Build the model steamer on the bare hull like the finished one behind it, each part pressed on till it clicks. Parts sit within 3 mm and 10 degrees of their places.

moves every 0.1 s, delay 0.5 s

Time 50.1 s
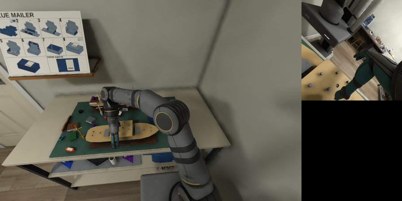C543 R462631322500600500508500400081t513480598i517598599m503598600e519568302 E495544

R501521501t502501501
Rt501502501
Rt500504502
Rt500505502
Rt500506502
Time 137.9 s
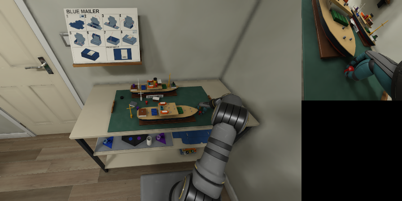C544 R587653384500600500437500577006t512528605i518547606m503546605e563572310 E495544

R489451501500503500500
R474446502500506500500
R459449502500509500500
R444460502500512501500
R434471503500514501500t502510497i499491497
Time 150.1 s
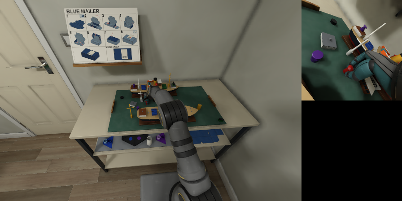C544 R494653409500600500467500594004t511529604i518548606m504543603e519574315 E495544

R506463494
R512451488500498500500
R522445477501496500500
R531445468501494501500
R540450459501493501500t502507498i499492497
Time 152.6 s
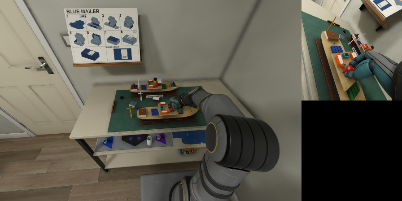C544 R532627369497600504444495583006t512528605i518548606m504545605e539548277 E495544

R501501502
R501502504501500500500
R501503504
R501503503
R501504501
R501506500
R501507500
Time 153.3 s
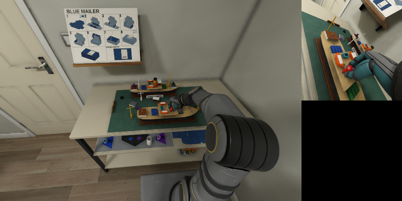C544 R532627369497600504444495583006t512528605i519547606m504545605e539548278 E495544

R500507500
hold
R500502501
hold
Rt502508498i498492497
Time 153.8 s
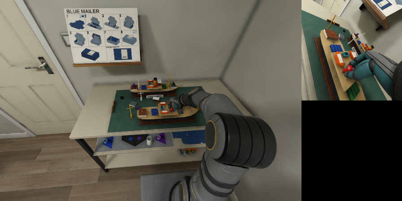C544 R533628370497600505444494583006t512527605i519547606m504545605e539548279 E495544

Rt503509498
Rt503510497i499491496m500499499
Rt502508498i500493498
Rt500503499i500498499m500500501
Rt500499500i499500500m500501501
Rt500498500i499501500m500502500
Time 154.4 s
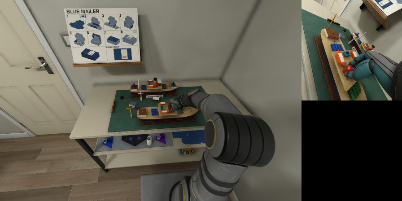C544 R533630370497600505444494583006t512527605i518547606m504545605e540548279 E495544

Rt500498500i500502500m500503500
Rt500498500i500503500m500504500
Rt500495500i500507500m500507501
Rt500493499i500510499m500510500
Rt500496499i500507499m500509500
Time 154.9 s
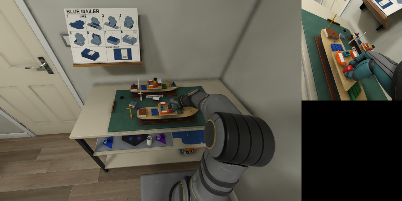C544 R533630370497600505444494583007t512527605i518548606m504545605e540548280 E495544

hold
Rt501501500
hold
hold
hold
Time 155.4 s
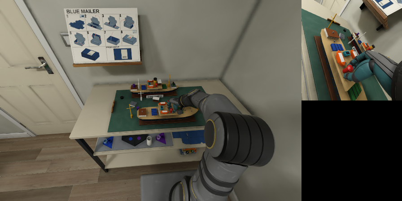C544 R533630370497600505444494583020t512521605i518555606m504552605e540548280 E495544

R501490500
R501480500
R501475500
R500478501
R496486505498500499500
R491493509496500498500
R490498509495500497500
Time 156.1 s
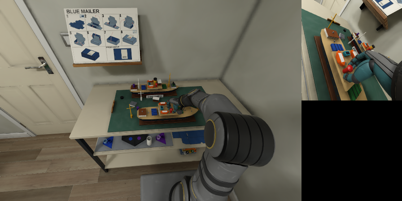C544 R533630370497600505444494583025t513521604i518559605m504558605e540548279 E495544

R491501508
R495504505
R497506503499500499500
R499509502
R500510501
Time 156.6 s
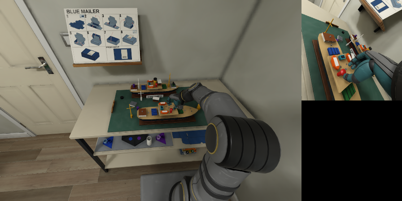C544 R532622371497600503444496583025t513521604i518559605m504558605e539548277 E495544

R500512500
R500514500
R500514501t499500501
Rt498500501
hold
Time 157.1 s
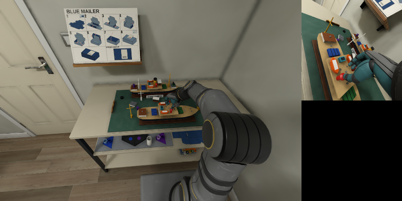C544 R530623373500600500444500583025t513520604i518559605m504558605e539548280 E495544

hold
R500506500t498492501i500506500m500507500
R502499501t497484501i500512500m500513500
R509496503500501501500t497481500i500512500m500512500
R520494507501502500500t498479500
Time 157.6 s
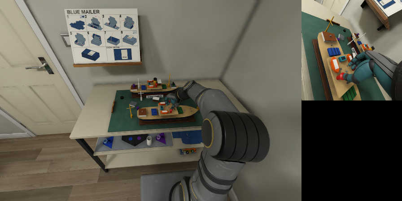C543 R530624373501600500444501583025t514521604i518559605m504558605e539549282 E495544

R536497513501504500500t500492499i500503500
R550504520501506500500t501502500
R562513525500508501500t501505500
R570517528500509501500
R574520529500509500500e518520541
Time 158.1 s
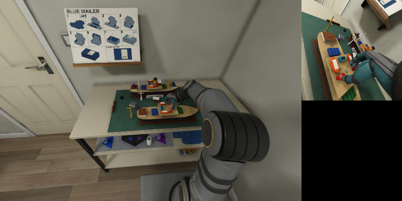C543 R529625371501600499443501582045t512511605i518569605m504569605e538549280 E495544

R576521530501509500500
R576522530501510500500
R574522529501510500500
R569522526501509500500
R560522523500507499500
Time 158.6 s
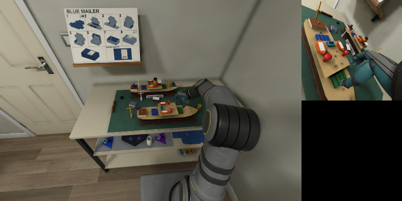C544 R548625380500600499451501587053t512506604i518572605m504571605e543551289 E495544

R545521517500505499500
R530518512500504499500
R516512506
hold
hold
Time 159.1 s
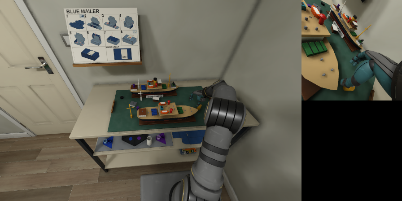C544 R577634391499600500462500592053t512506604i518572605m504572605e552562304 E495544

hold
hold
R500500501
hold
hold
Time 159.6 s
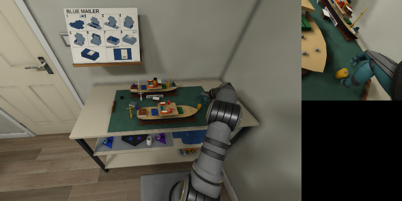C544 R589640396500600499467501594053t512506604i518572605m504572605e558570310 E495544

R500500500
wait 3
R500505500501500500500t500503500i500497500m500497500
R499511500t500506500i500495500m500495500
R499517500i500495500
R499519500t500505500i500495500m500495500
R500519500t500504500i500495500m500495500
R500516500t500504500i500495500m500496500
R500511500t500504500i500495500m500496500
Rt500504500i500495500m500496500
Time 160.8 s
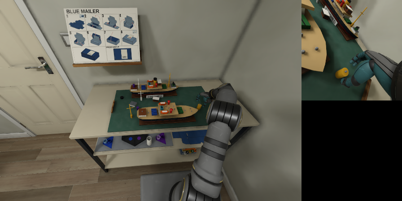C544 R589641396500600500467500594048t512509604i518569605m504569605e559571311 E495544

Rt500504500i500495500m500496500
Rt500504500i500495500m500496500
Rt500504500i500495500m500496500
Rt500504500i500495500m500496500
Rt500504500i500494500m500496500
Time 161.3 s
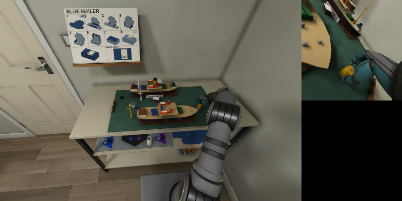C544 R589648396500600500467500594034t512515604i518561605m504562605e560572312 E495544

Rt500499500i500499500m500496500
Rt500502499i500498499m499500500
Rt501507498i500495498m500500499
Rt501512498i500493498m500499499
hold
